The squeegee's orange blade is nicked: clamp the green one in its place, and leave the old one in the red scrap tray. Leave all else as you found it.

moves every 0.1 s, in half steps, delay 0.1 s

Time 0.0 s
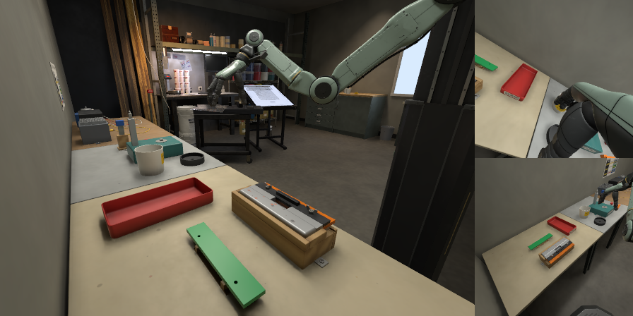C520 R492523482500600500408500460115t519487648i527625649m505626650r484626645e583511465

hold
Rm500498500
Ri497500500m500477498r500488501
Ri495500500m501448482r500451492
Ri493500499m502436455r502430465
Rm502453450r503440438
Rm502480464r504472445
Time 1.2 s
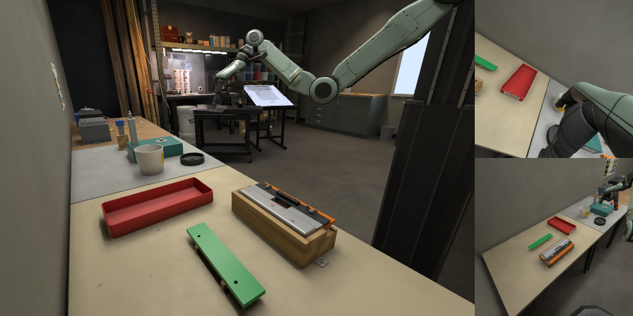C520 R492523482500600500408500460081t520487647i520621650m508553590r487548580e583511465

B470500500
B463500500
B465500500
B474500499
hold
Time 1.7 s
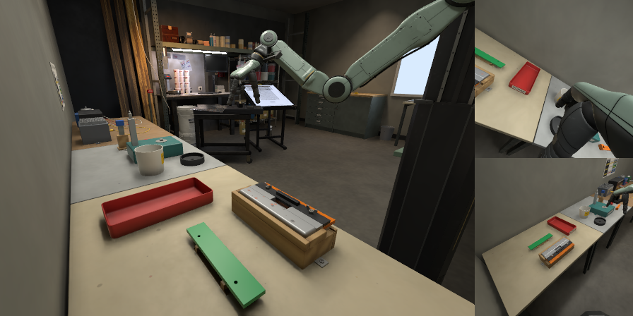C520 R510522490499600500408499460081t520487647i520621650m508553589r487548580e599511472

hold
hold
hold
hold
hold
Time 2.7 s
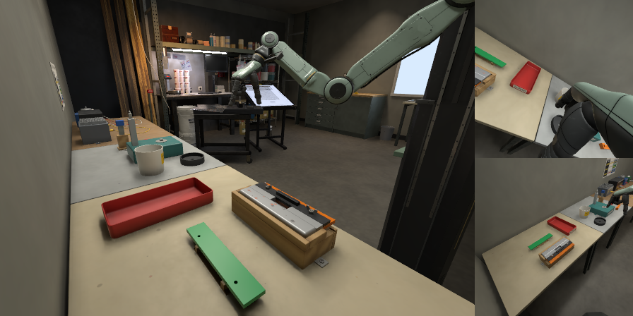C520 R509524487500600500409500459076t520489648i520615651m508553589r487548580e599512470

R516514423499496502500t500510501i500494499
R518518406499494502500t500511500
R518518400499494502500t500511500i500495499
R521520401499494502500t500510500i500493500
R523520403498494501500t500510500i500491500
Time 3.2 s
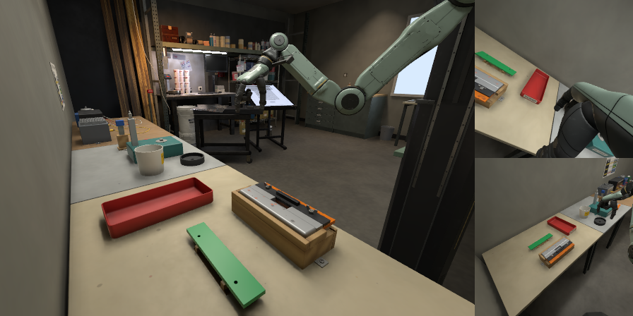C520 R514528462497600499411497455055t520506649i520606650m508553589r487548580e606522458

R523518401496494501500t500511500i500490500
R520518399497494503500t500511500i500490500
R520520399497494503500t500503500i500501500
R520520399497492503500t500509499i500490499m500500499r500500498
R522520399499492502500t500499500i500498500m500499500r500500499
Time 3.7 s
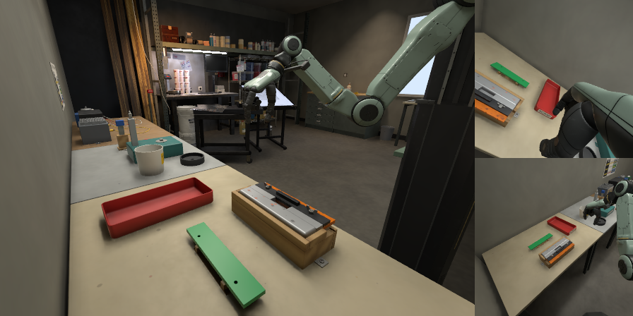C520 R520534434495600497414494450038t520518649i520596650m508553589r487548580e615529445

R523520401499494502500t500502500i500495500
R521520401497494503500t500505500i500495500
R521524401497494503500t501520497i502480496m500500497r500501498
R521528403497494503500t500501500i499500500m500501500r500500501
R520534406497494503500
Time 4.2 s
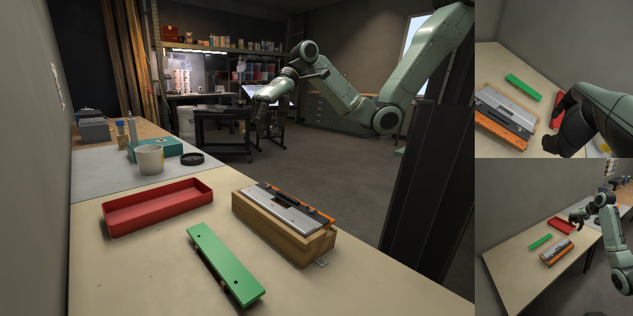C520 R525540407492600495417491445016t520531647i521580648m508552588r487549578e623533435

R521542407
R519548410498498501500m500500501
R518554412498498501500
R517556417
R517558425
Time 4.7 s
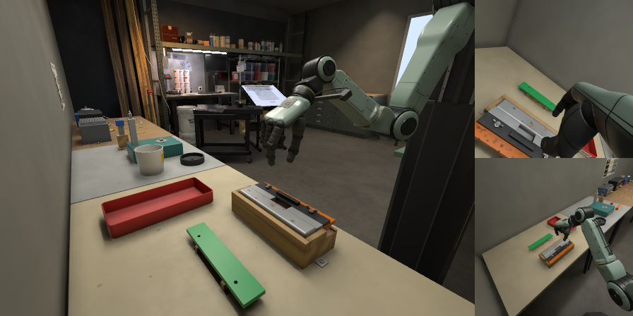C520 R531555380492600494418491443031t519521649i519590650m508553590r487548580e631536428

R514554436
R508540454
R505526474
R501512489
hold
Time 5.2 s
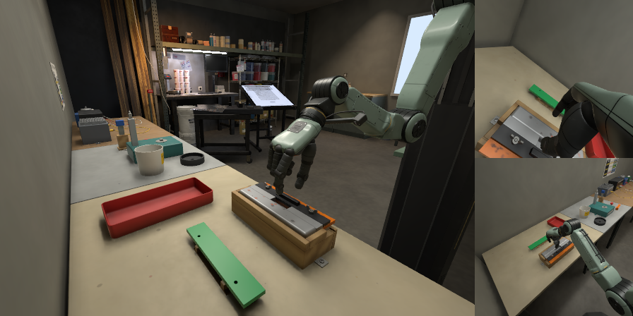C520 R533563371492599494418490443031t519521649i519590650m508553590r487548580e635537426

hold
hold
R515500500
R531502500
R556504501
R579506501
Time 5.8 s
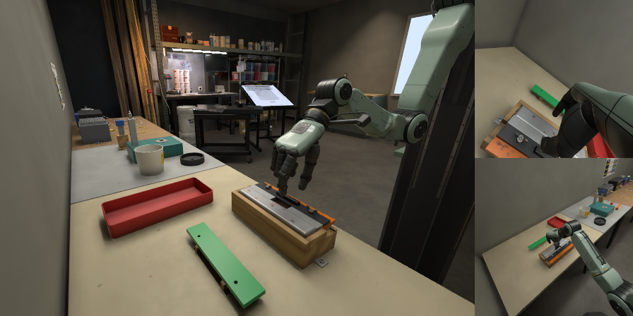C520 R539563371492599494418490443031t519521649i519590650m508553590r487548580e641538428

R596508501501498502500
R598510501
R571524502
R539540500
R515540500
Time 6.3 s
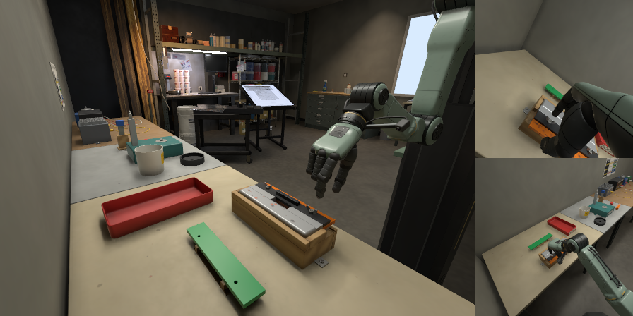C520 R559568371490599494419489443031t519521649i519590650m508553590r487548580e659541435

R502530501
R499514511
R495504518
R486498518
R476498513
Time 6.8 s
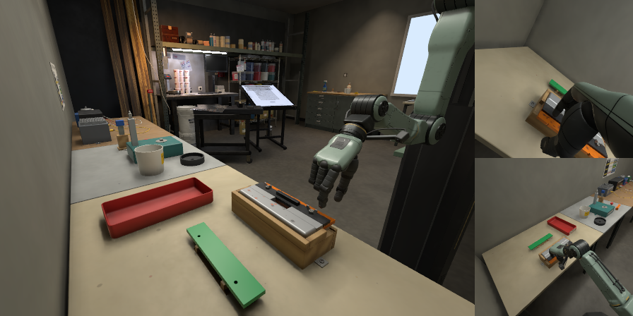C520 R560573374491599494419489442031t519521649i519590650m508553590r487548580e660541436

R472500505
R472500497
R477500490
R482500486
R488500480
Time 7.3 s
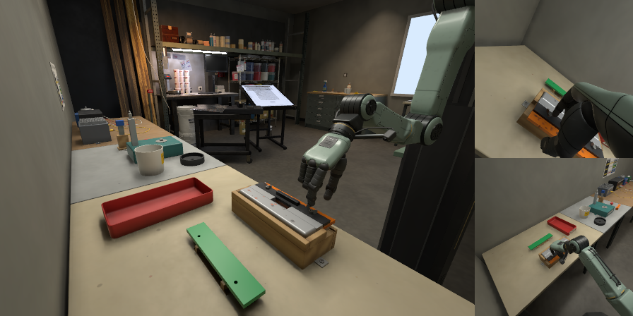C520 R553573374491599494419489442030t519521649i520587650m508553590r487548580e654541433

R496500476i500505500
R504502476
R513500480i500501500
R523498485
R527498491
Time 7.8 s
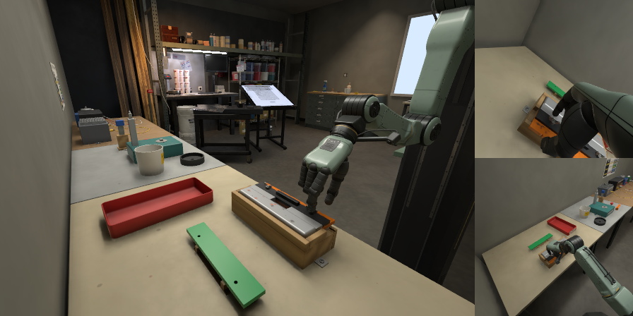C520 R554573368491599494419489442032t519521649i520591650m508553590r487548580e654541433

R526500497
R526500503
R522500511
R519500516
R510500520
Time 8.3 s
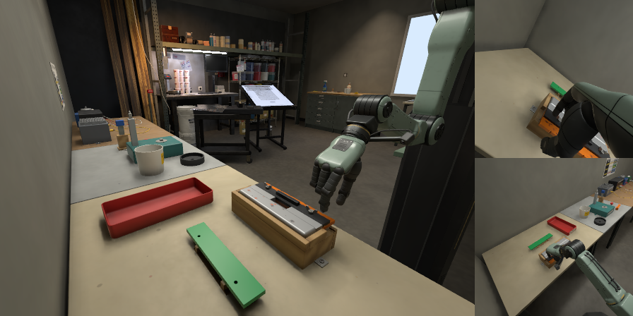C520 R560573369491599494419489443032t519521649i520591650m508553590r487548580e660541436

R500500523
R491500521
R484500519
R477500515
R473500509
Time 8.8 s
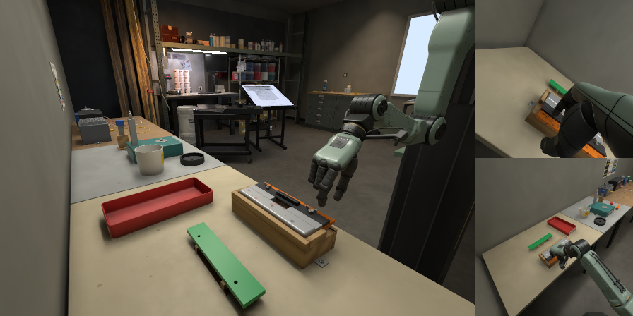C520 R559573374491599494419489442032t519521649i520591650m508553590r487548580e660541436

R473500501
R475498492
R480498487
R485500483
R492500479
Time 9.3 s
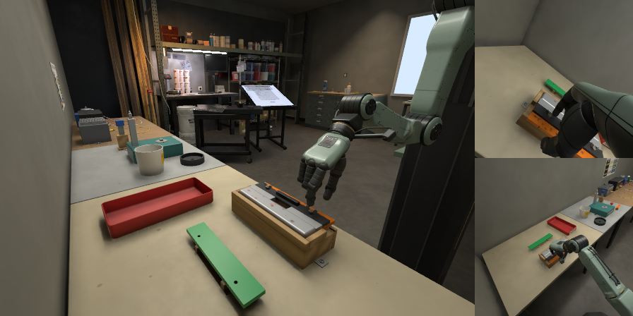C520 R552572373491599494419489442032t519521649i520591650m508553590r487548580e654541433

R502500477
R511498478
R518498483
R524500487
R526500495
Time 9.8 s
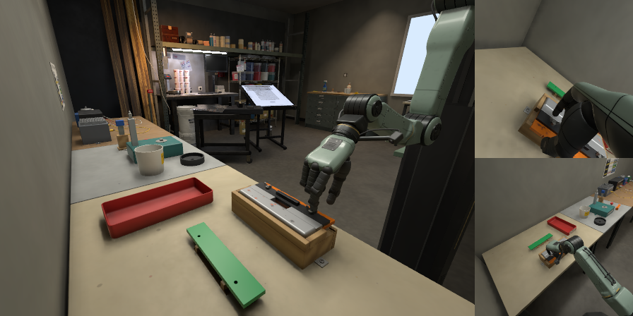C520 R555572368491599494419489443032t519521649i520591650m508553590r487548580e655541433

R527500501
R525500508
R518500514
R513500519
R506500521
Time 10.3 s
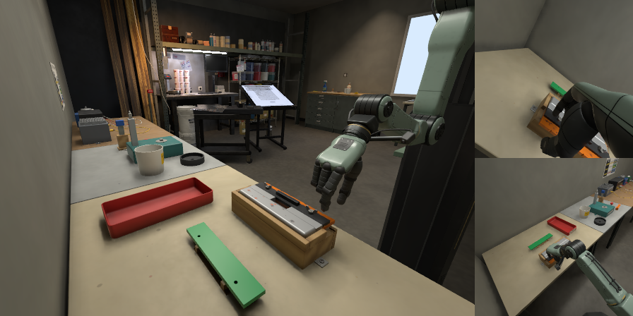C520 R561572369491599494419489442032t519521649i520591650m508553590r487548580e660541436

R496500522
R487500520
R480500518
R476500511
R472500505
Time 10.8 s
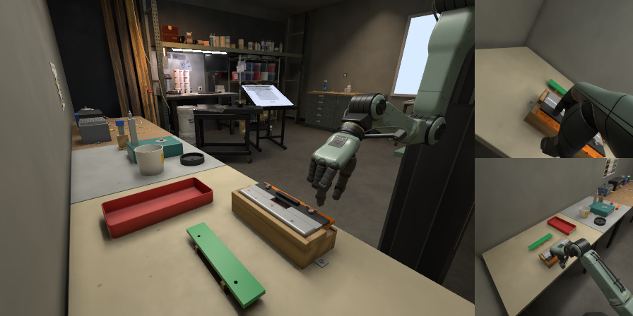C520 R558572375491599494419489442032t519521649i520591650m508553590r487548580e659541436

R472500497
R477500490
R483498484
R490498480
R498500478
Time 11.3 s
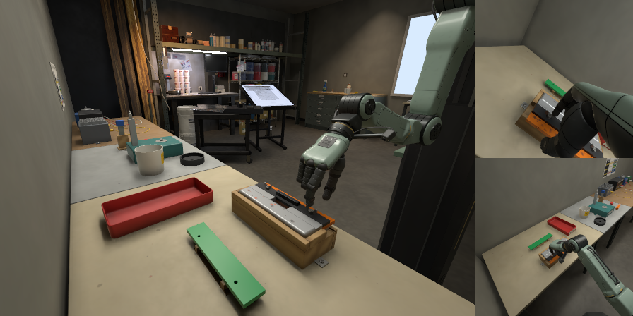C520 R552572372491599494419489442032t519521649i520591650m508553590r487548580e653541433

R506500478
R514500482
R521498486
R525498491
R528500497
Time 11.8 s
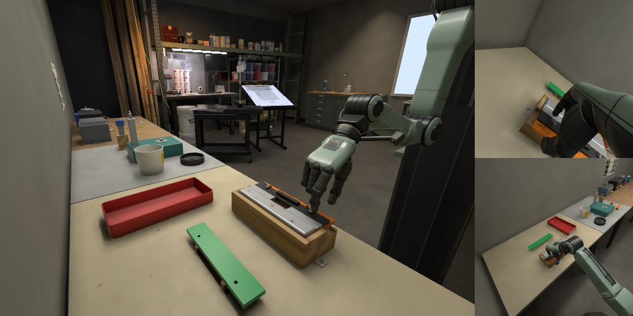C520 R555572367491599494419489442032t519521649i520591650m508553590r487548580e655541433

R526500505
R522500513
R517500516
R510500520
R499500521
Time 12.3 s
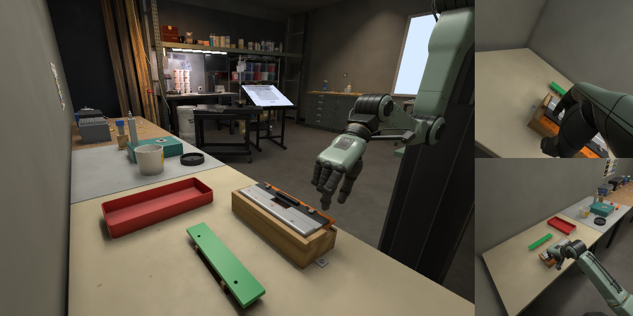C520 R561572370491599494419489442032t519521649i520591650m508553590r487548580e660541436

R491500521
R482500519
R477500515
R475500507
R473500501
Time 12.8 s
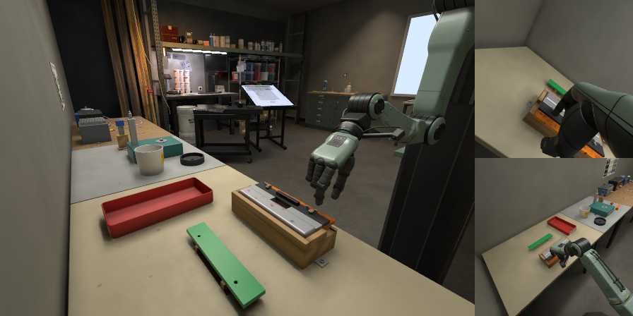C520 R557572375491599494419489442032t519521649i520591650m508553590r487548580e658541435

R475500492
R478500487
R485498483
R494498479
R504500478
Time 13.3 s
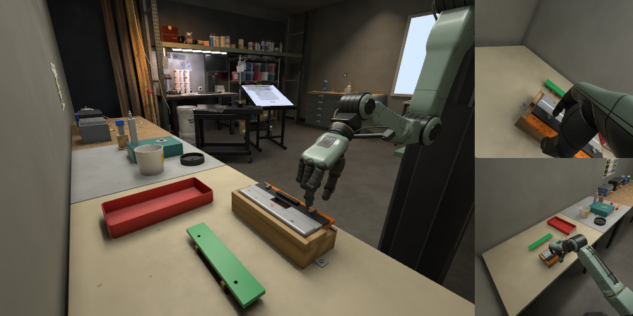C520 R552572372491599494419489442032t519521649i520591650m508553590r487548580e653541432

R512500482
R509500489
hold
R500500500
hold
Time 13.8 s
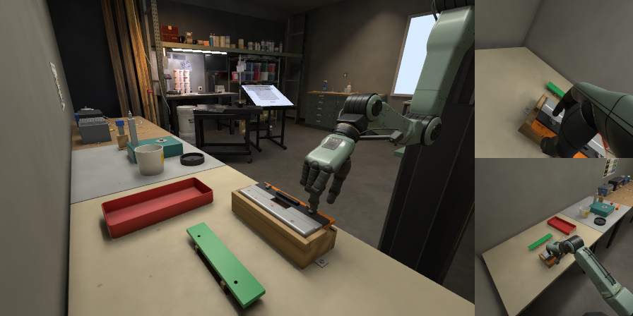C520 R553572369491599494419489442032t519521649i520591650m508553590r487548580e653541432

R502500499
R509500494
R516500490
R521500494
R525500500
R524500506
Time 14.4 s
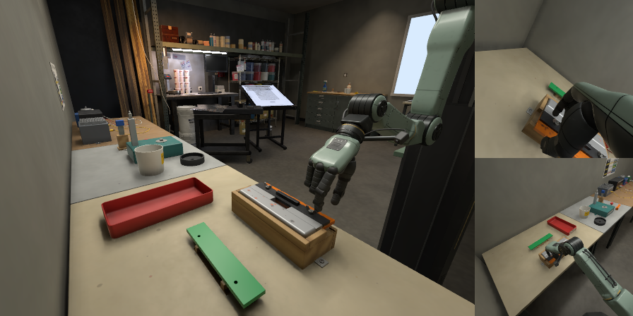C520 R557572367491599494419489442032t519521649i520591650m508553590r487548580e656541434

R522500511
R515500517
R507500519
R499500519
R495500520
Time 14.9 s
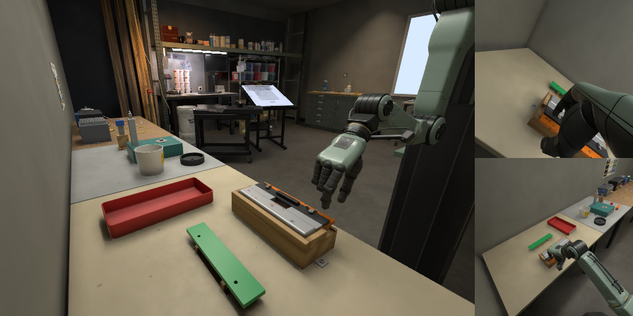C520 R561572371491599494419489442032t520521649i520591650m508553590r487548580e661541436

R488500518
R481500515
R476500511
R474500505
R476500496
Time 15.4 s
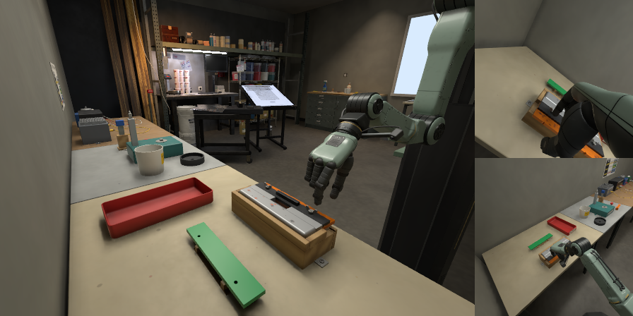C520 R556572375491599494419489442032t519521649i520591650m508553590r487548580e658541435

R479500491
R482498488
R487500483
R495500481
R501500479
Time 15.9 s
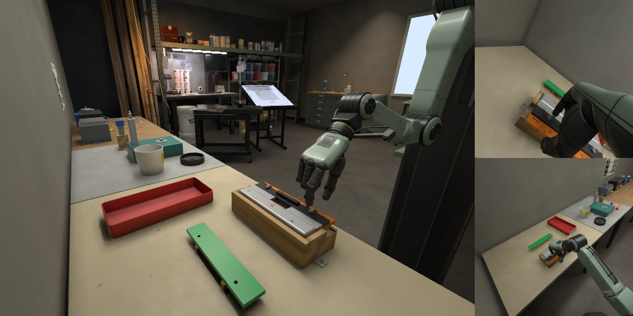C520 R552572372491599494419489442032t519521649i520591650m508553590r487548580e653541433

R507500481
R515500486
R516498490
R514498492
R511500495
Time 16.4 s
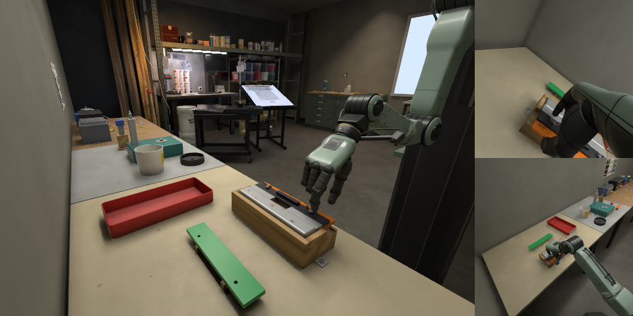C520 R554572368491599494419489443032t519521649i520591650m508553590r487548580e654541433

R510502497
R506500500
R502500499
R489500497
R474500495
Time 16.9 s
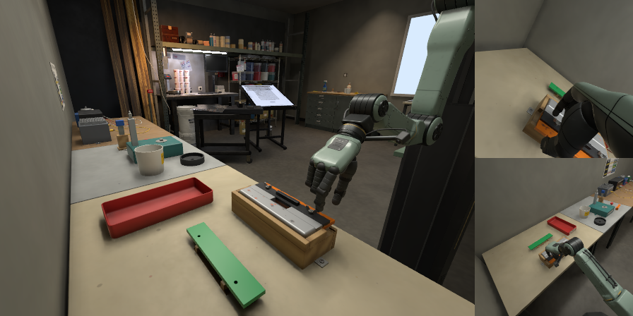C520 R556572367491599494419489442032t520521649i520591650m508553590r487548580e654541433

R461498500
R458496505
R469496506
R479496506
hold
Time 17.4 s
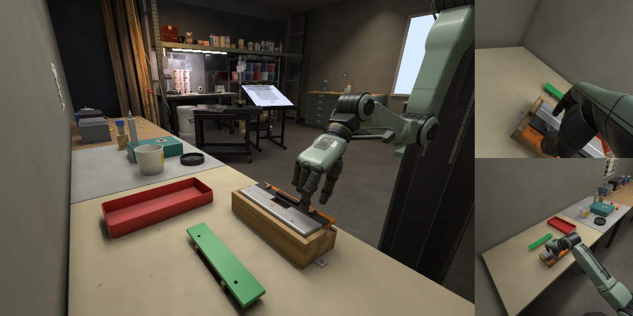C520 R547571368491599494419489442032t520521649i520591650m508553590r487548580e647540430

hold
R500500500
hold
Rt500502500i500498500
Rt500505500i500495500
Ri500495500
Rt500504500i500495500
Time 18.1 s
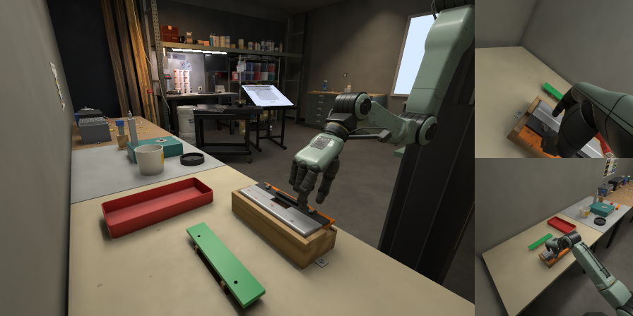C520 R546571368491599494419489442026t520525649i520588650m508553590r487548580e647540430

Rt500504500i500495500
Ri500495500
Rt500504500i501494500
Rt500504500i501494500
Rt500504500i501494500
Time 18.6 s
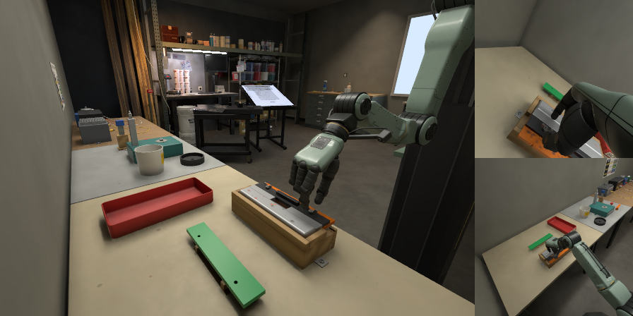C520 R546571368491599494419489442017t520530649i521580650m508553590r487548580e647540430

Rt500504500i500494500
Rt500504500i500495500
Rt499504500i500494500
Rt500504500i501494500
Rt500505500i501494500
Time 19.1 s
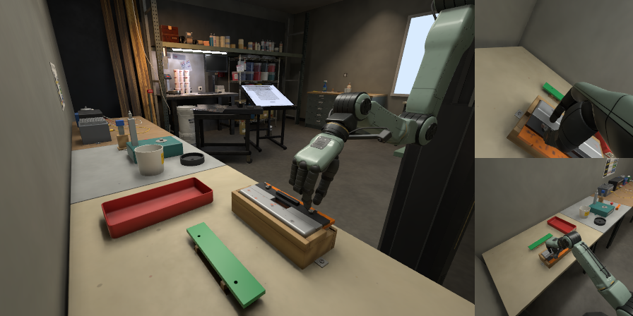C520 R546571368491599494419489442007t519536649i521571650m508553590r487548580e647540430

Rt500505500i501494500
Rt500505500i501494500
Rt500505500i501494500
Rt500505500i500496500
Rt500505500
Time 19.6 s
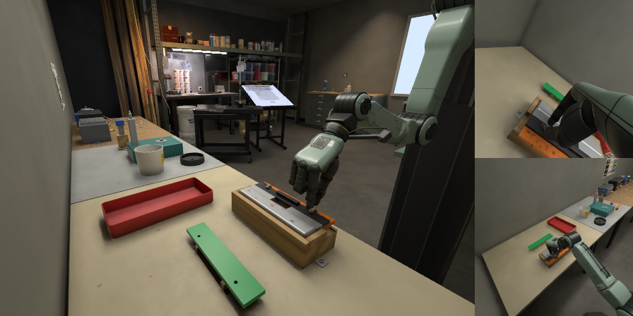C520 R546571368491599494419489442000t520544649i523562650m508553590r487548580e647540430

R500500500500496500500t500505500
R499500498500490500500t500505500
R498500499500480500500t500503499i501497499
R498500499500472500500t500507497i501492497m500500498r500500498
R497500497499466498500t500504498i501495498m500500496r500500496
